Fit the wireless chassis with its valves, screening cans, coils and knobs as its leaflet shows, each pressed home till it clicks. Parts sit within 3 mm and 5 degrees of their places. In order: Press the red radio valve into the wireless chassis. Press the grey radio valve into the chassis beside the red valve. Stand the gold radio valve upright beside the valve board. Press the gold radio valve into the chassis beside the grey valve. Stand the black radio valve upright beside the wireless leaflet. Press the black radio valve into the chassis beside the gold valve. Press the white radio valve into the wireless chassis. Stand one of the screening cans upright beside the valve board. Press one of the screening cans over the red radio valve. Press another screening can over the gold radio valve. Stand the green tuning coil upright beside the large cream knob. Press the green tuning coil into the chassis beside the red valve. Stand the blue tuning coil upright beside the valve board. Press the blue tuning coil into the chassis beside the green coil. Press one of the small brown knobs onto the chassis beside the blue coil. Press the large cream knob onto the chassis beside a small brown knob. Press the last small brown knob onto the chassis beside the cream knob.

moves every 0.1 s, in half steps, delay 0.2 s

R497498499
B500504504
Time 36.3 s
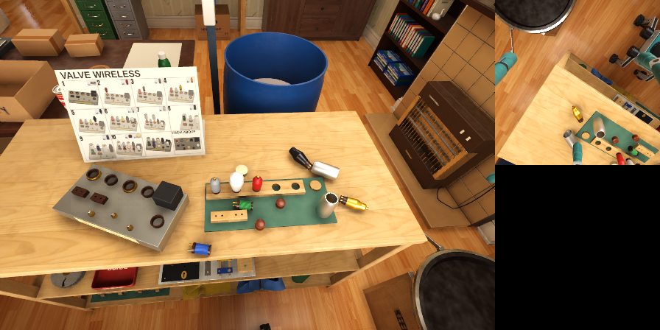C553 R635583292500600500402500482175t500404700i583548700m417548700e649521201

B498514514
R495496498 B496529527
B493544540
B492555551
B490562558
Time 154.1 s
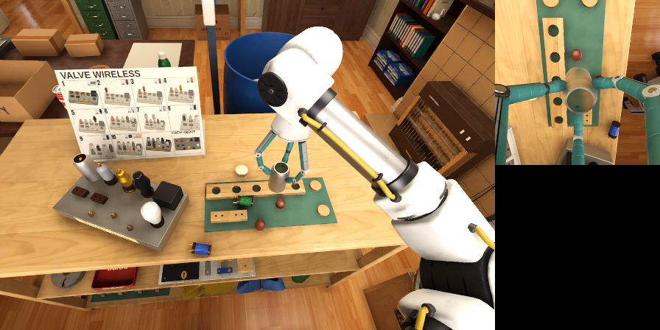C553 R525617337501600501458501409040t500477698i524515699m477514699e576575263

R324466507e407448578
R325470509e400448575
R324474507
R322476508
R322480508
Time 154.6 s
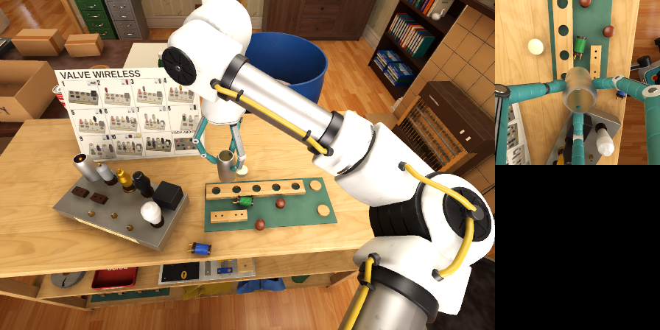C553 R491611339501600500458500409040t500477698i524515699m477515699e559564280

R320484509t500532488i453475477m546473477
R320488509e361470552
R322492508e357470543
R322498508
R327506508
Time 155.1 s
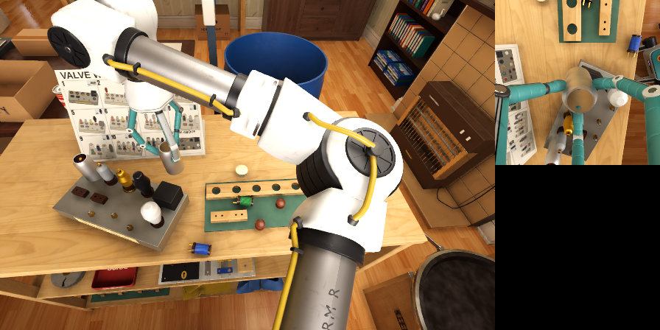C553 R456608342501600500458500409040t500477698i524515699m477514699e534556293

R339514507
R359524507
R397540504e410516509
R435554500m547474476e447524508
R467564499e479526507
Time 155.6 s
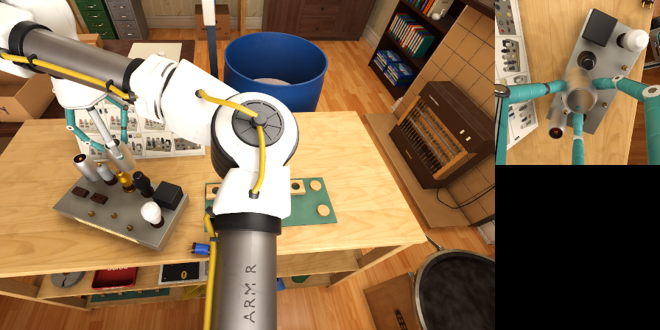C553 R425610345501600500458500409040t500477698i524515699m477514699e505553299

R488562497
R497546497
hold
hold
hold
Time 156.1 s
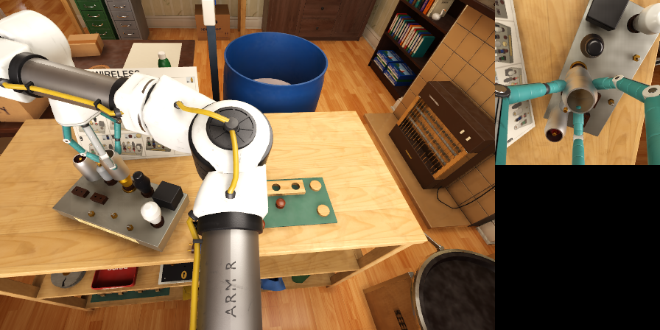C553 R419621345500600500458500409040t500477698i524515699m477515699e499557300

hold
R498498496
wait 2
R500498496
hold
Rt500531489i452475477m547475477
hold
R498498496
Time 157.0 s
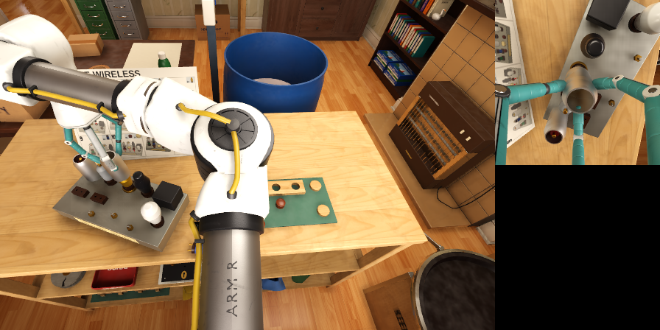C553 R419622345500600500458500409040t500477698i524515699m477515699e499558300

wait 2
R502506499496500502500
R503516501492500501500
R503534501490500502500
R502548499
R501556497
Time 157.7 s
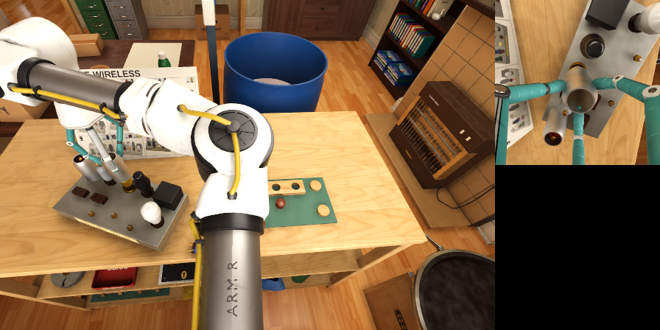C553 R419624345499600498458498409040t500477698i524515699m477515699e499559300

R500558496
R499548498
R498540496
R498528496e503512501
R500524496e503510501
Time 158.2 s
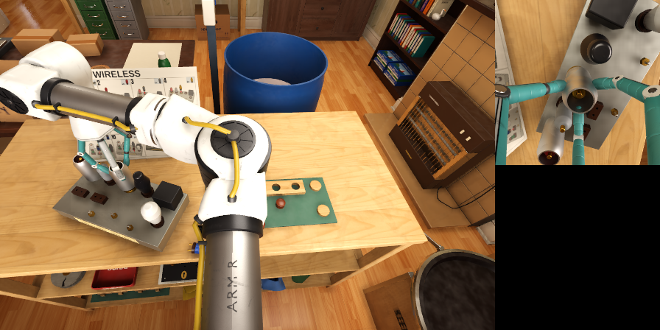C553 R419635345499600496458496409040t500477698i524515699m477515699e500564301

R501522497e500506500
R501524497i452476476m547475476e503514501
R498524496e498512501
R500530496
R499530498
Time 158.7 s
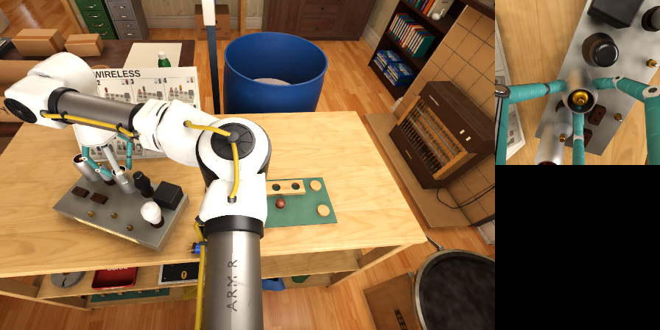C553 R419639345499600496458496409040t500477698i524515699m477515699e500566302

Rt500534487i456473479m544472478
hold
hold
R500514496
R500502496
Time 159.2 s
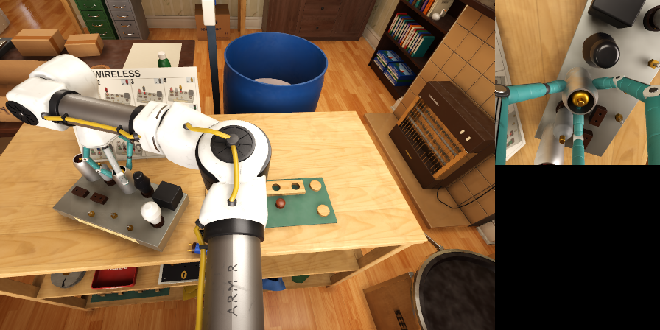C553 R419639346498600497458496409040t500477697i524515698m477515699e500566302

R500494496
R500488496
hold
hold
hold
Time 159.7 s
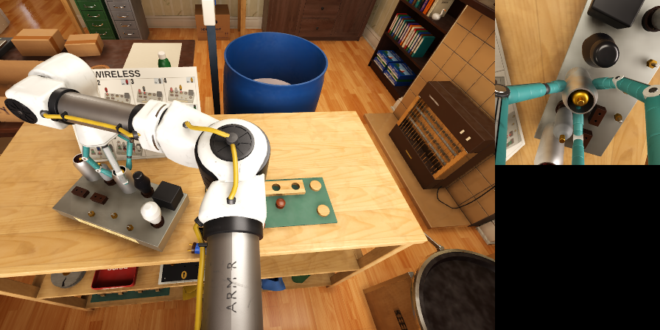C553 R419639345499600496458496409040t500477697i524515698m477515699e500566302

R500496496t500526491i466479486m535479485
R500500496t500509498i488493497m512493497
R500502496t500499500i501500500m499500500
Rt500499500i501501500m499500500
Rt500499500i501501500m499501500
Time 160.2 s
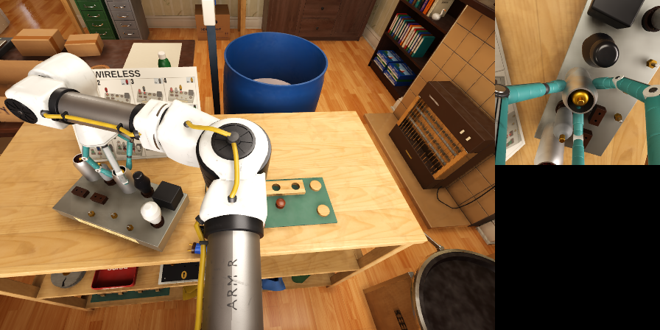C553 R419639345499600496458496409040t500476697i525515699m477515699e500566302

R498496496t500499500i501501500m499501500
R498472496t500494500i505502500m495503500
R498442496t500490501i506502500m494503500
R503422497502502499500i504501500m495502500
R509420496502508499500m498500500
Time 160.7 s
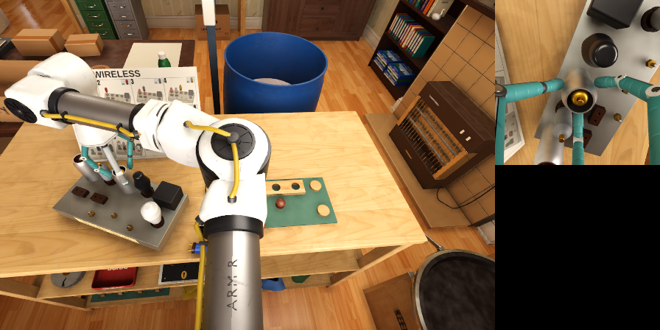C553 R419638345499600496458496409051t500471698i529517699m472518699e500566302

R526436495503522501500t500499501
R547454493505540502500e556474493
R573474492507560506500
R592484490508576508500
R604492489508586509500
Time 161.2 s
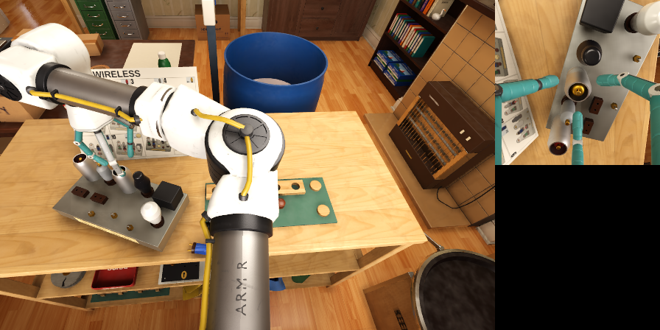C553 R423625345498600498447497416059t500464700i531518699m469518699e503561301

R611496489507592512500
R613500488506594515500e632514466
R613502488505596515500e634518457
R613508488504596518500e629520450
R613510488502596519500
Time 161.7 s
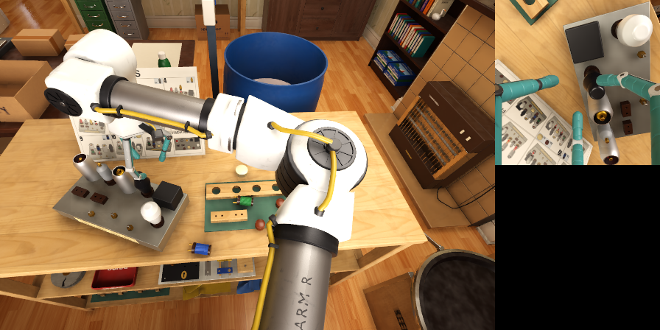C553 R443624344492599507409495459059t500464700i531518699m469518699e528561296

R613514488501594522500
R613514490501594522500
R613518488500594524500
R613520490498594525500
R613522490497594528500e603544416
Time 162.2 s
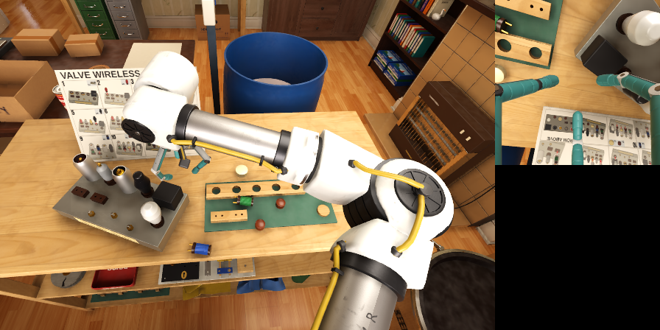C553 R465627343485598516404482521059t500464700i531518699m468518699e552566285

R613526490496592530500e598542409
R613528488494592531500
R614534487493590534500
R614540487493590534500
R613548490492588536500
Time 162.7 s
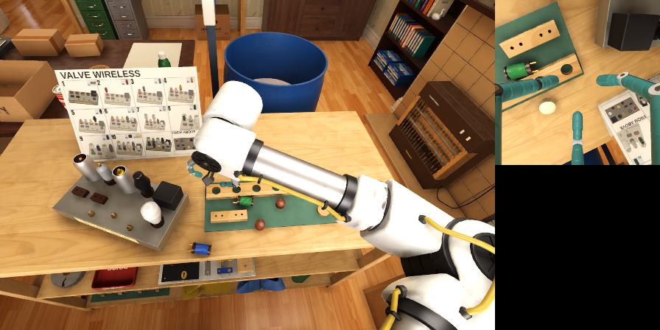C553 R487632342479595525440467573059t500464700i531518699m468518699e572574269

R606558488492584536500
R596566490493576534500e549536402
R573568492494558527500e536530423
R550564494495538518500
R526546495498520510500
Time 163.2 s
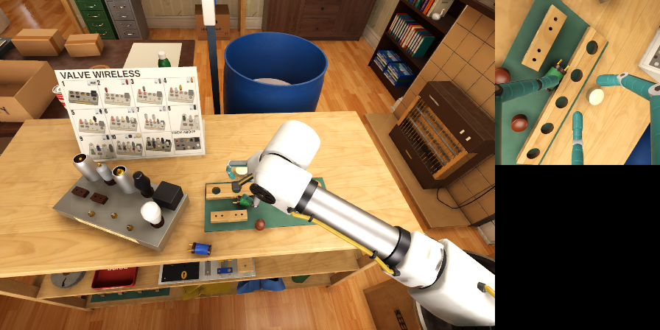C553 R508643341474591534497464593059t500464700i531518699m468518699e586582248

hold
hold
hold
hold
hold
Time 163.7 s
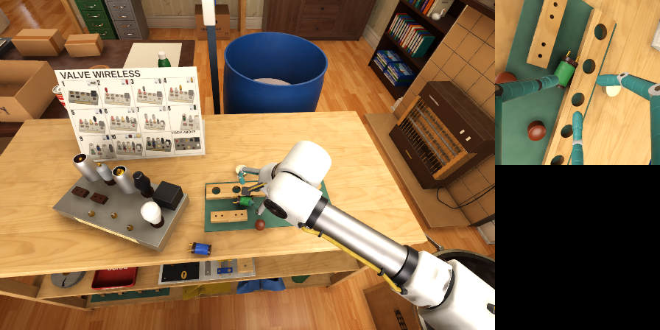C553 R513650341473589536510466593059t500464700i531518699m469518699e588585242

Rt500496500i494497501m507496501
hold
Ri494496501m507496501
Ri493496500m508495500
Ri492495500m508495499
hold
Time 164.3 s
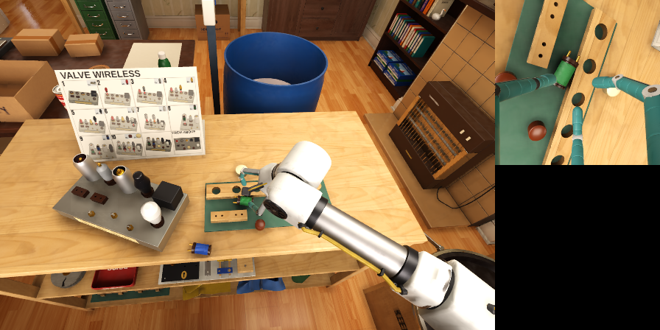C553 R513650341473589536510466593052t500460700i525515700m476514700e588585242

Ri496498500
hold
hold
R497518497
R496540495
R496558495
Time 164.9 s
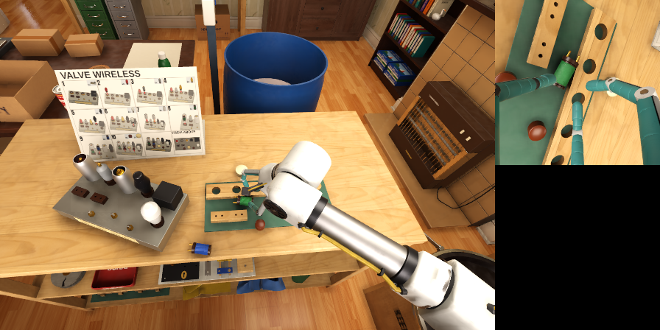C553 R513650341473589536510466593040t500460700i517510700m483510699e588585242

R497558497
R498542496
hold
hold
hold
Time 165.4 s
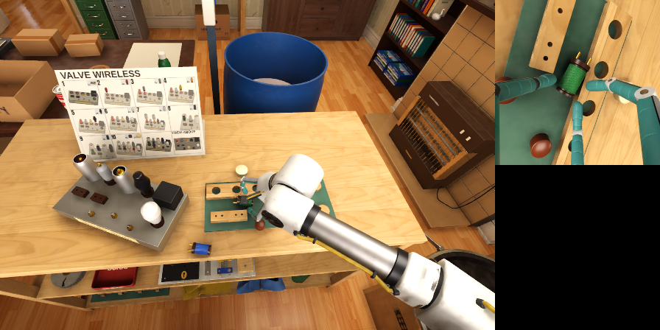C553 R512660341473590535510466594040t500460700i517510700m483510699e588584243

hold
Rt500503500i497498500m502499500
Rt500505500i495497500m504498500
Rt500505500i495497500m504498500
Rt500505500i495497500m504498500
Rt500505500i495497500m504498500
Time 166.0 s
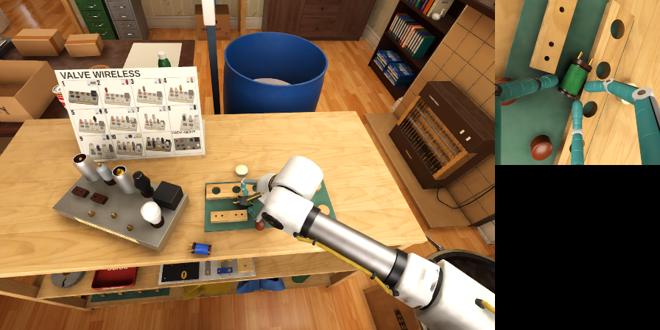C553 R512661340473589536510466593033t500464700i514508700m485508699e588584242

Rt500505500i495497500m504498500
Rt500505500i495497500m504498500
Rt500500499i499499499m500499500
Rt500508498i490494495m508494496
Rt500515496i482489491m517489492
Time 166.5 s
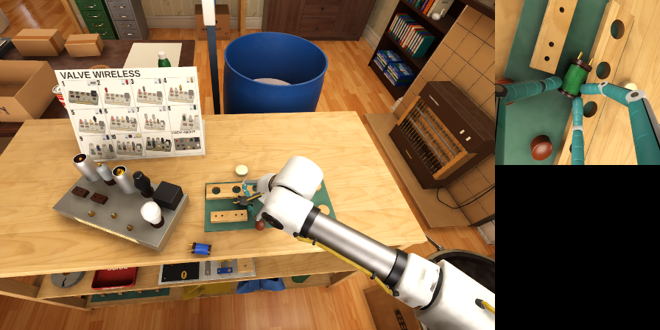C553 R512660340473589536510466593023t500469700i509506701m490507700e588584242

Rt500522495i477486489m523486489
Rt500521494i482486491m518488491
Rt500521494i483485491m518488491
Ri480485489m519487490
Rt500519495
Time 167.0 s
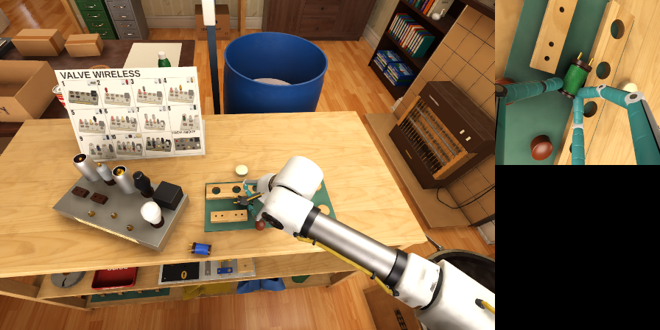C553 R512660340473589536510466593015t500471699i503505698m495505698e588584242

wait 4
R500496500
hold
hold
hold
R499478498502496499500
R499460498506490499500
R499448498515478495500
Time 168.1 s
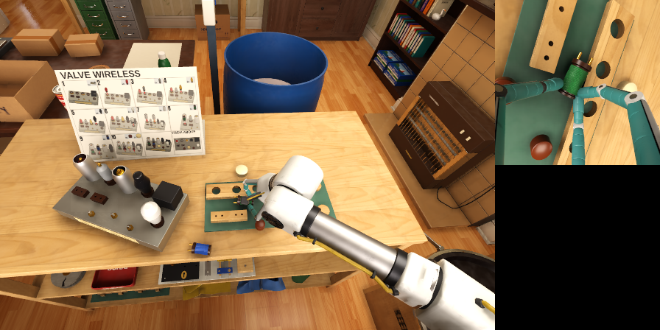C553 R512660341473589535510466594015t500472699i503505698m495505698e588584243

R501448497524462494500e512510467
R505456498533446490500e516514456
R507460501543436488500e516520447
R507468501548430485500
R507472501554428483500
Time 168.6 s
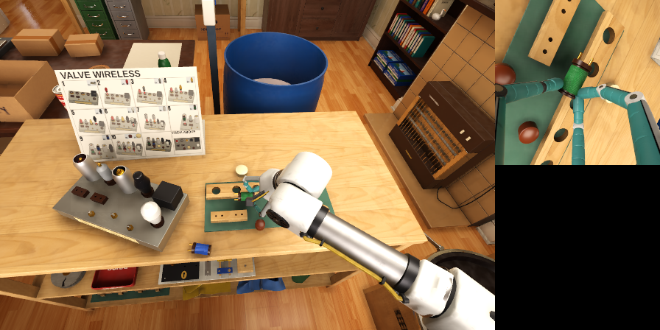C553 R512653341469586540494457590015t500472699i503505698m495505698e590585238

R507480501557430480500
R508484503560430478500
R508486503561434475500e511510449
R508486503563436475500e509508455
R508490503564438472500e508508457
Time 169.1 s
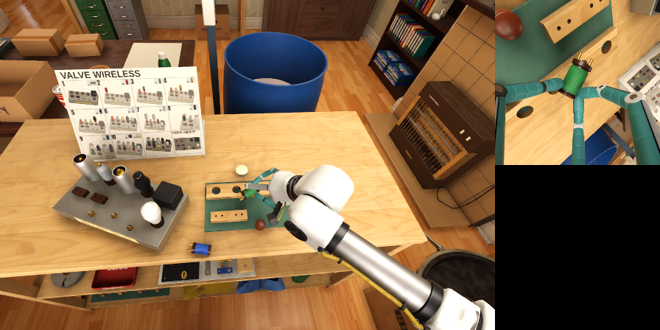C553 R513647343457575550451434557015t500472699i503505698m495505698e593587228

R508492503566440471500e506506460
R508494503570444469500e504506465
R508494503571448469500
R505498502572450466500
R505500502574454465500e503492486
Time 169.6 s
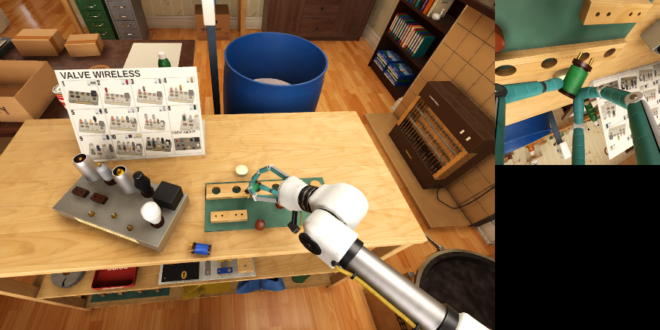C553 R514645345447560559426433501015t500472699i503505698m495505698e594589220

R505504502572458464500e501500488
R506504504570464465500
R504506505566468467500
R502510504562472468500
R499514503553476472500
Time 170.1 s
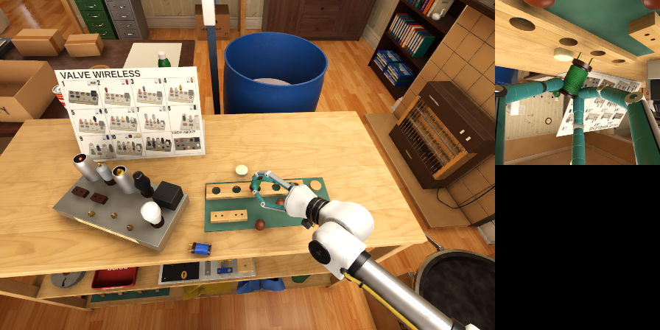C553 R515644346439543566421464451015t500472699i503505698m495505698e595589215

R497520499542482477500
R495516498528488485500
R495512498
hold
hold
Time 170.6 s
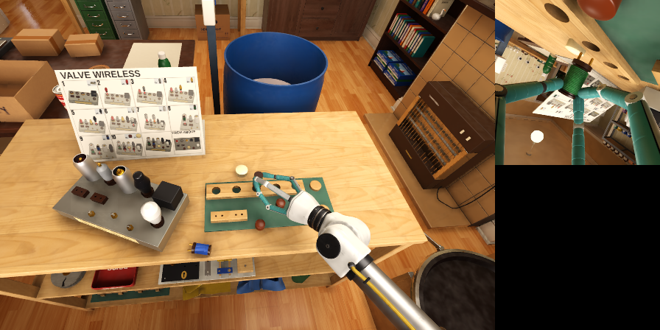C553 R516647347435531570426497432015t500472699i503505698m495505698e592603211

hold
hold
R499504498498500501500
R499512498
R499520498
R499522498498500501500
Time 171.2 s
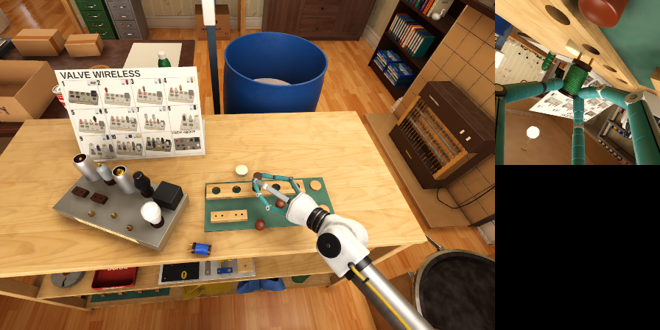C553 R516648347434530569427500431015t500472699i503505698m495505698e592606211

R498522496
R499520498
hold
hold
hold
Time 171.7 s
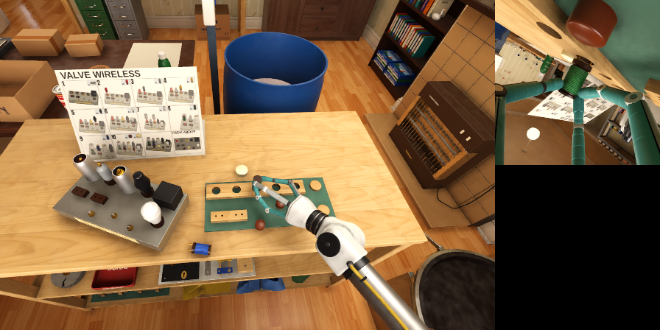C553 R516652347434530569427499431015t500472699i503505698m495505698e591609211

hold
R497500497t500509498i490492495m510493496
R498502496t500501500i500500501m501500500
Rt500499500i501501500m499500500
Rt500499500i502501500m499501500
R497498499t500498499i502501499m499500499
Rt500498500i503501500m499501499
